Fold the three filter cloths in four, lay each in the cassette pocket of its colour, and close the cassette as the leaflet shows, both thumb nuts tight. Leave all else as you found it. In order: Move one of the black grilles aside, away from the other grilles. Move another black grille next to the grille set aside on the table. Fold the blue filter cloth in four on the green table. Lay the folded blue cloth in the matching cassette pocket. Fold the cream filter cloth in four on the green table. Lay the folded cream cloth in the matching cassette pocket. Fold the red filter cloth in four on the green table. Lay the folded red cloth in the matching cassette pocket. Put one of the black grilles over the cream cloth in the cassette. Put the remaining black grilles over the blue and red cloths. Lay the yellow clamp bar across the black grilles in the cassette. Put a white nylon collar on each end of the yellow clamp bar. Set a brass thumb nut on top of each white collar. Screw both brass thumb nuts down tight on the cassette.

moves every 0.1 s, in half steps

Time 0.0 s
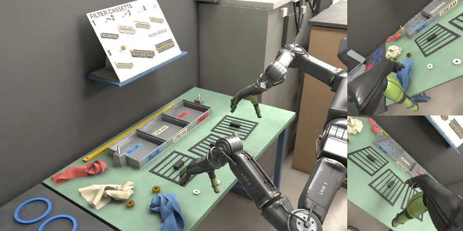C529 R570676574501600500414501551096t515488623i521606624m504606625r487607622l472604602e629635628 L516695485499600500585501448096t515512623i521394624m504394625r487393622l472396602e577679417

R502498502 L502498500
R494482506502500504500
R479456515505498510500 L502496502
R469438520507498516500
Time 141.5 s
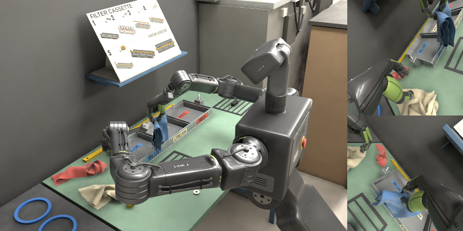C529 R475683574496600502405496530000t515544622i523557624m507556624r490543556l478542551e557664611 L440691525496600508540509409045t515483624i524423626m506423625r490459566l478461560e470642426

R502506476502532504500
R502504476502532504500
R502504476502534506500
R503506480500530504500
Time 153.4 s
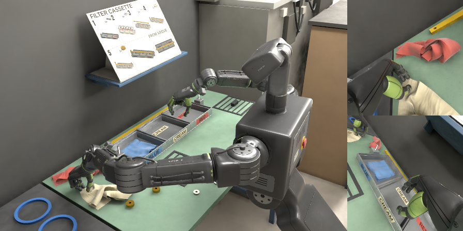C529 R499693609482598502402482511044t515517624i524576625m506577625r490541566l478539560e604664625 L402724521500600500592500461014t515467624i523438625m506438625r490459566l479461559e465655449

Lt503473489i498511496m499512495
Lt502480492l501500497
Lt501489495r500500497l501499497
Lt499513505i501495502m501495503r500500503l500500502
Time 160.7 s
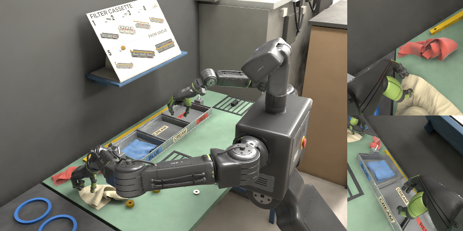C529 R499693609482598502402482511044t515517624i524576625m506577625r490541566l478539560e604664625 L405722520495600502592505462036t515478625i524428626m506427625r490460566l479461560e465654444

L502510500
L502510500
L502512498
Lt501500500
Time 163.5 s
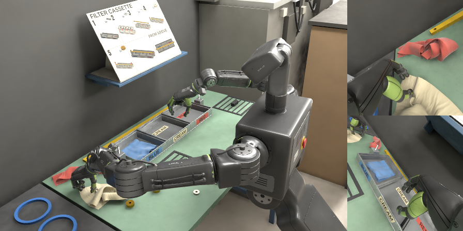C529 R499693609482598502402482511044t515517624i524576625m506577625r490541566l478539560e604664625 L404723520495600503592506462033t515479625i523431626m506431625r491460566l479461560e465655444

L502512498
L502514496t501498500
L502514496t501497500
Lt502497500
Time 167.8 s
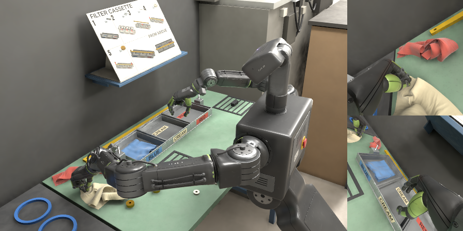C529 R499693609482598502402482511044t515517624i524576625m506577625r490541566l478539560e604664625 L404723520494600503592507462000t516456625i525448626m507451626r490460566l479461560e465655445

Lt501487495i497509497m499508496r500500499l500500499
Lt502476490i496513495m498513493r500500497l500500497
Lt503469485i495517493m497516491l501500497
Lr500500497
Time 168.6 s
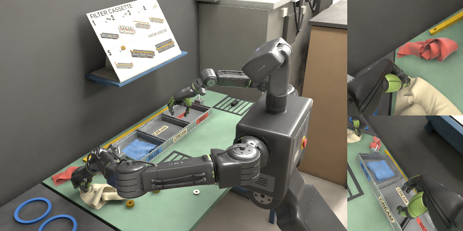C529 R499693609482598502402482511044t515517624i524576625m506577625r490541566l478539560e604664625 L404723520494600503592507462000t516454625i521448626m507454625r491460560l479460554e465655445

Lm498512493l500500498
Lr499499498l500500498
Li494515493r499499498l500499498
hold
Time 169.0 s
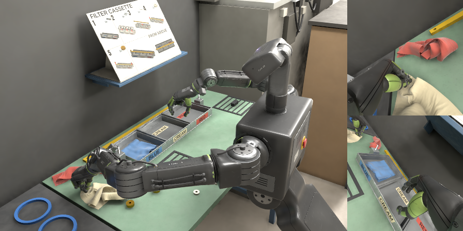C529 R499693609482598502402482511044t515517624i524576625m506577625r490541566l478539560e604664625 L404724521494600503592506462000t516451624i525451625m505455624r490459557l479460552e465655445

Lr500499499
Lr500498499l500499499
Lm499511493
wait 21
L501504492t502477489i496512494m499509494r500500501l500500501
L501496492t501490495i497506497m500502497r500501504l501501503
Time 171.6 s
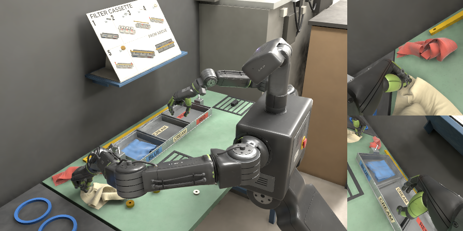C529 R499693609482598502402482511044t515517624i524576625m506577625r490541566l478539560e604664625 L404723520495600503592506462000t516451624i526451625m506455624r490458557l478458551e465655444

L502490494t499509500i499494500m501488501r500502508l501502507
L500482498t499509501i499496500m500492501r500501505l500502505
L498476498500500498500t499520501i499488499m500486501
L496472496498500496500t499513502i499497500m500491502r500500502l500500502
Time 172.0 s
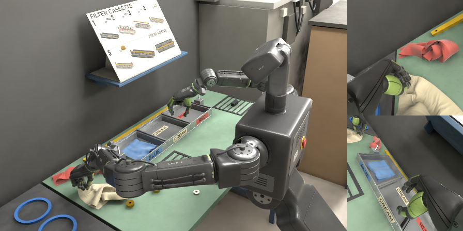C529 R499693609482598502402482511044t515517624i524576625m506577625r490541566l478539560e604664625 L404721520495600503592505462000t516458624i525444625m506447624r490459563l478461557e465654444

L494470494498500496500t499519501i500486500m500483501
L492470497498500496500t499505500i500496500m500494501r500500502
L492472495498500496500t500515500i500485500m500484501r500500502l500500501
L494474496498500496500i499489500m500489500
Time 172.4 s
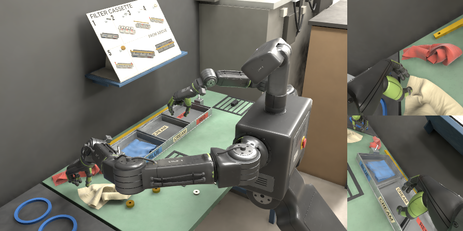C529 R499693609482598502402482511044t515517624i524576625m506577625r490541566l478539560e604664625 L402714519499600500593501462032t515476625i524430626m506429626r490459565l478460559e465652445

L498482496r500501501
L500492498500500498500t500504500l501500501
hold
hold
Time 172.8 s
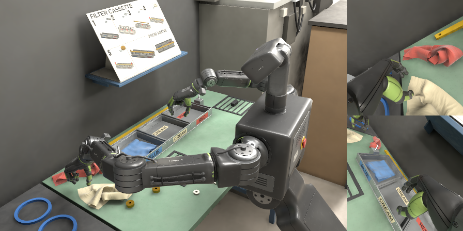C529 R499693609482598502402482511044t515517624i524576625m506577625r490541566l478539560e604664625 L402713519500600500593500462044t515483625i523424625m506424625r490460566l479461560e465651445

L502498498
hold
hold
L502498496
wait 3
L504506500
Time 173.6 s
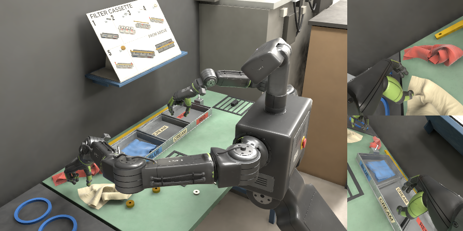C529 R499693609482598502402482511044t515517624i524576625m506577625r490541566l478539560e604664625 L402713518500600500593500462044t515483625i523424625m506424625r490460566l479461560e465651445

L508516501500500502500t500499500i500501500m500501500
L510520501e498504502
L508520501e500502504
L508518501502500502500
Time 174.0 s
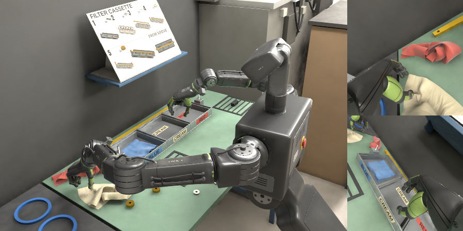C529 R499693609482598502402482511044t515517624i524576625m506577625r490541566l478539560e604664625 L403717519499600500593501462043t515482625i523424625m506424625r490460566l479461560e465652445

L508520499
L504516500
L502512500
L502510498
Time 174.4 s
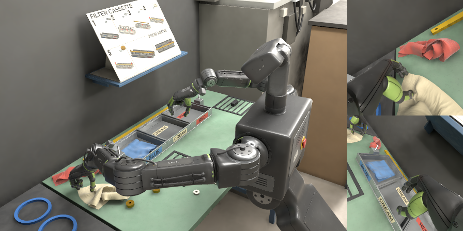C529 R499693609482598502402482511044t515517624i524576625m506577625r490541566l478539560e604664625 L404721519499600501593501462043t515482625i523424625m506424625r490460566l479461560e465654445

L502510498
L502510498
L502510500
L502510500
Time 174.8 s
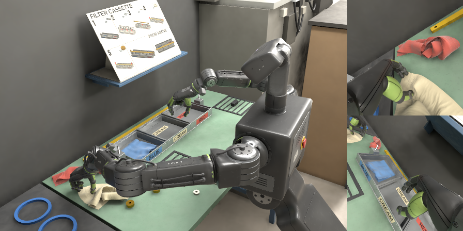C529 R499693609482598502402482511044t515517624i524576625m506577625r490541566l478539560e604664625 L404723519499600501593502462043t515482624i523425625m506425625r490460566l479461560e465655445

L502514498
L502516498
Lt501499500
hold
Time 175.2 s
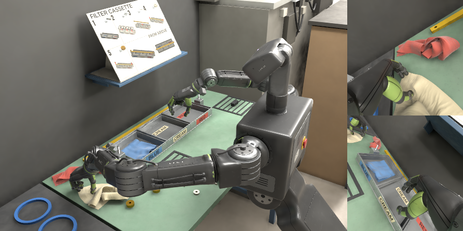C529 R499693609482598502402482511044t515517624i524576625m506577625r490541566l478539560e604664625 L404723519499600501593502462043t514483624i523425625m506425625r490460566l479461560e465655446

hold
Lt501495500i500502500m500502500
Lt502487498i500506499m500505499r500499498l500500498
Lt502479496i499510498m500509498r500500497
Lt502480496i499509498m500508498r500500497l500500497
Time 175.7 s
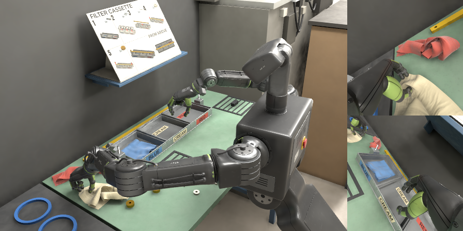C529 R499693609482598502402482511044t515517624i524576625m506577625r490541566l478539560e604664625 L404724520499600501593502462022t515469622i523432624m506431624r490460564l479460558e465655446

Lt501489498i500507499m500506499r500500497
Lt500499501i500503501r500500497l501499498
Lt500503502i500500502m500500501r500500498l501500499
Lt500508502i500497501m500497501r500500501l500500501
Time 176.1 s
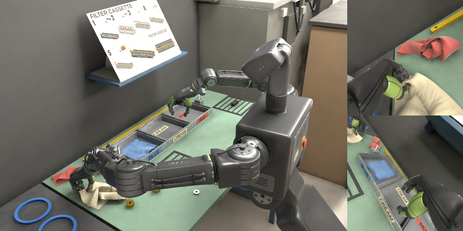C529 R499693609482598502402482511044t515517624i524576625m506577625r490541566l478539560e604664625 L403724520498600502593503462014t516464622i523436624m506435624r490460561l479460556e465655446

Lt499512503i501494502m500494502r500499503
Lt499512502i501493501r500500504
Lt499513502i501493501m500495501r500500502l500500502
Lt500513502i501493501m501496501r500500502
